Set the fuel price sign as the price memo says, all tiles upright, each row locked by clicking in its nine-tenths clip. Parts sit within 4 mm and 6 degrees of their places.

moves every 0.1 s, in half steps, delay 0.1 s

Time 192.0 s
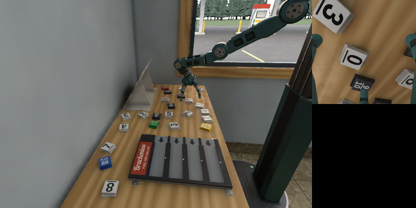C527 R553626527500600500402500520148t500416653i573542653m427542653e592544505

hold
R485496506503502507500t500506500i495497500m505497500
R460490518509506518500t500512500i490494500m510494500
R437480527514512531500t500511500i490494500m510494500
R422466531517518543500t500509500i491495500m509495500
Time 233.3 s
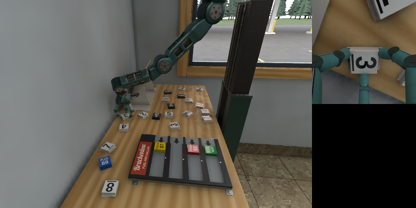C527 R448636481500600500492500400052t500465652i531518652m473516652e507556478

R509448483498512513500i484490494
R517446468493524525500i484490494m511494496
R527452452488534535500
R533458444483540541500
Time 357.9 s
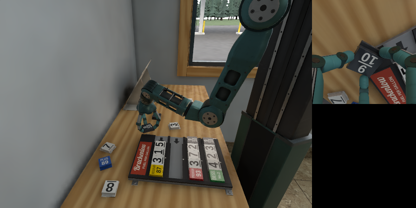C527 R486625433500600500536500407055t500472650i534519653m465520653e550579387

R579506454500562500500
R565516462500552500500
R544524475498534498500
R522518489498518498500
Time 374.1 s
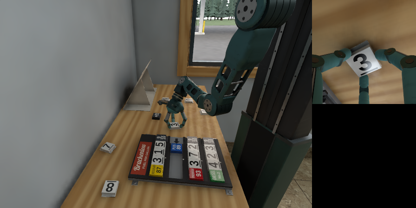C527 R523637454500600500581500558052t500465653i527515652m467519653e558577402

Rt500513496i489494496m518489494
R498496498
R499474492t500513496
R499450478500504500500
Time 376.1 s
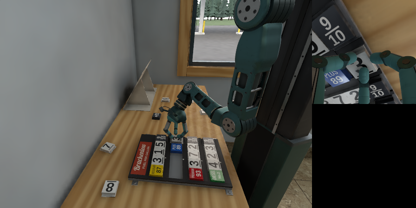C527 R521633424497600494592505540019t500478649i515508648m488507646e568581375

R513510494i498499499
R513512494
hold
hold
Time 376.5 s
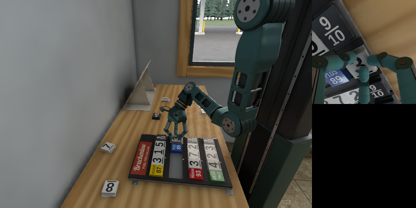C527 R521633424497600494592506540018t500476650i513507647m488507646e568581375

R511512493t500504499i502501501m497502502
R509512491t500495501i511506504m488507505
Rt500485502i520512505m479512506
R508512489t500482502i521512504m475514506
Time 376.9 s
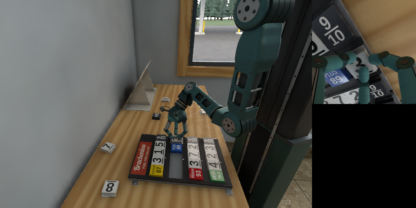C527 R522633424497600494592505540029t500473650i522513650m486508646e568581375

R504510488t500482502m473516506
R500508486t500491501m471517507
R498506466492500499500t500498500m471516506
R498504441488502500500m473516505
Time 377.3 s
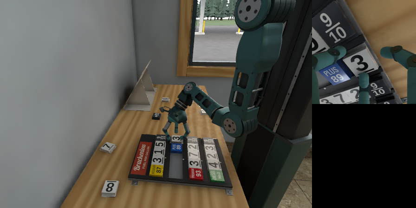C527 R522632420499600491592505540067t500456652i536521652m465520651e569581374

R495504433492502501500t500502500m485509503
R494498435m505497500
R496500441m509495500
R496500451m510494499
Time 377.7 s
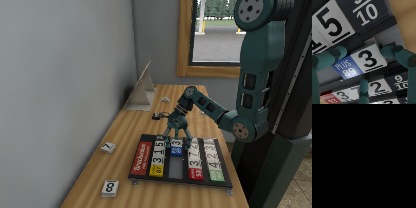C527 R521633406499599488592506539073t500458652i537521652m457525653e575580366

R498500471
Rm503498500
R498500500
hold
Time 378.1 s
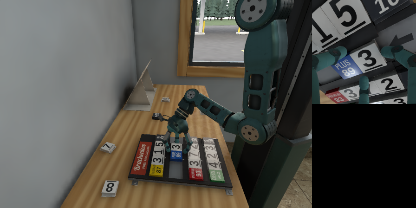C527 R520633402498599488592506539068t500458652i537521652m463521652e578579364

R500496502t500497500i503502500m498501500
R498476514t500491500i508504500m493504500
R498458534502500500500t500486500i512507500m488507500
R499464570504498501500i510506500m489506500
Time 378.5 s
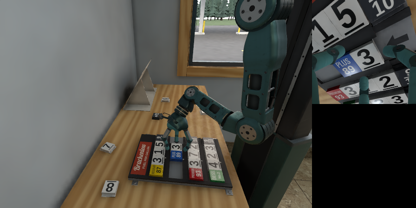C527 R520629404498599488592506539078t500452652i541524652m459523653e577579365

R503480603504498503500
R509492618506498503500
R516500621508498501500t500499500
R527502618508500499500
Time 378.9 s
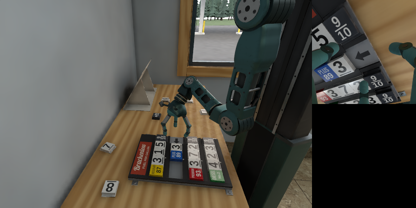C527 R522626430496600492591507541097t500443652i549528652m451528653e565581382

R538502614508500499500
R544504611508498499500
R550504609508498499500
R559500605506498499500
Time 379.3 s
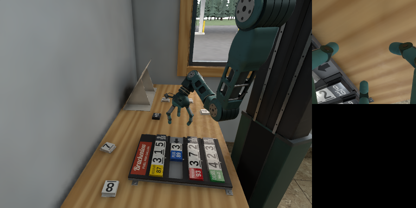C527 R531626455496600498591505542097t500443652i549528652m451528653e562578400

R565498601506498497500
R572500596506498497500
R579500589506500497500
R588498580504500497500
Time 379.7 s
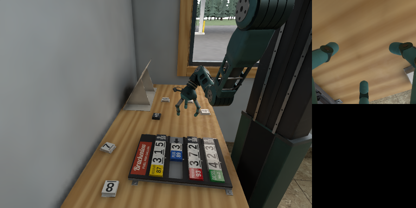C527 R547626477497600501590502543097t500443652i549528652m451528653e566571418

R595500573503498496500
R603504562501496496500
R604508550499496496500
R583516531496498497500
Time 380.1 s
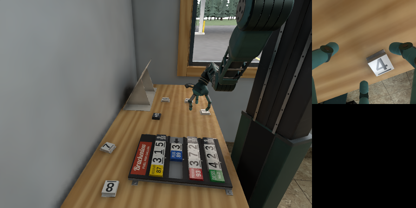C527 R569627491499600501589500545097t500443652i549528652m451528653e576560434

R556524515
R528518506
hold
hold
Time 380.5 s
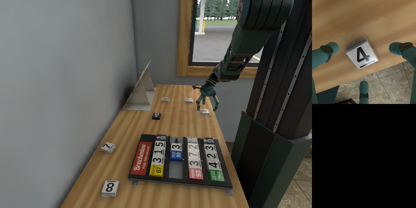C527 R577631493499600500589500545097t500443652i549528652m451529653e580554439

hold
hold
hold
R502516498500498500500t500506500i495497500m505497500
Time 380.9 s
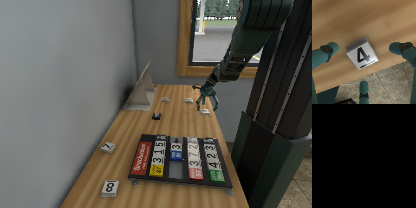C527 R577631493500600500589500545097t500443652i549528652m451529653e580554439

R502532498t500511500i490494500m510494500
R500528500t500512500i489494500m510494500
R500518500t500512500i490494500m510494500
Rt500512500i490494500m510494500
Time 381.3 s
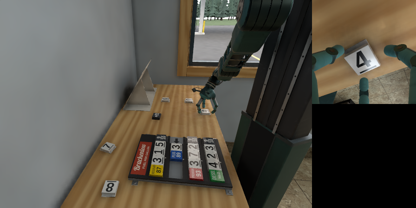C527 R577636493500600500589500546072t500456653i538522652m461523653e581549443

Rt500512500i490494500m511494500
R500500500t500512500i490494500m511494500
Rt500503500i490494500m501500500
Rt500503498i498499499m504497498
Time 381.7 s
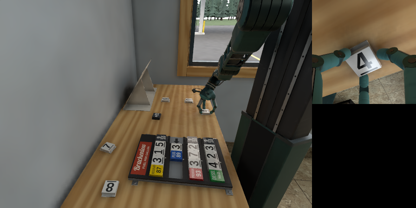C527 R577637493500600500589500546053t500465653i528516652m468519654e581549443

Rt500508497i495497497m511494496
Rt500513496i491495495m517490494
Rt500513496i489494496m518490494
R498496500t500513496
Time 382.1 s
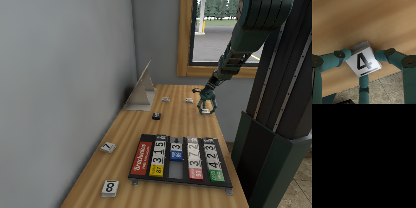C527 R577637493500600500589500546050t500466652i525515651m468518652e581549443

R492476501i491495497
R486456502
R458452501
R420456498498502500500
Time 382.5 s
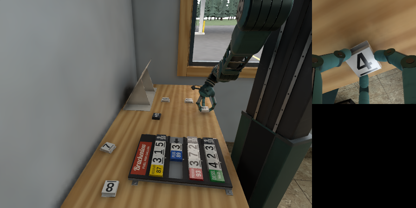C527 R573629493500600500589500546050t500466652i525514651m468518652e577555438

R393470482498504500500
R386486463500504502500
R393498442
R403500425500502502500
